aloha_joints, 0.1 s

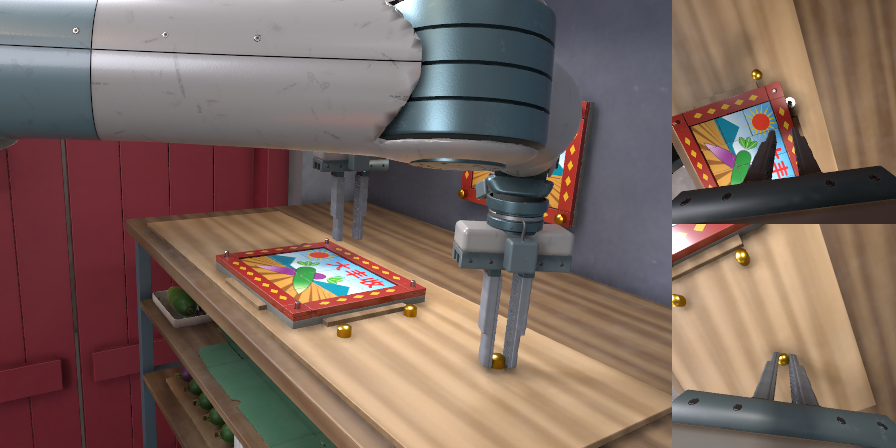R joints 92 40 -103 83 -87 78 -20, 688 -287 25, 0 0 -100, 89 -45 0, 19. L joints 102 22 -113 80 105 -74 139, 696 126 76, 0 0 -100, 100 -9 0, 28. Torso joints 633. Base. Camera 190 -777 350, 46 86 -24, 89 -46 4
[1.785, 0.383, -1.978, 1.401, 1.825, -1.286, 2.426, 0.22, 1.609, 0.690, -1.805, 1.452, -1.516, 1.363, -0.353, 0.15, 0.633, 0.000, 0.000, 0.000]

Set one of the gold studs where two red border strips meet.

[1.799, 0.543, -1.987, 1.517, 1.784, -1.286, 2.159, 0.20, 1.646, 0.690, -1.791, 1.461, -1.495, 1.402, -0.346, 0.00, 0.633, 0.000, 0.000, -0.001]
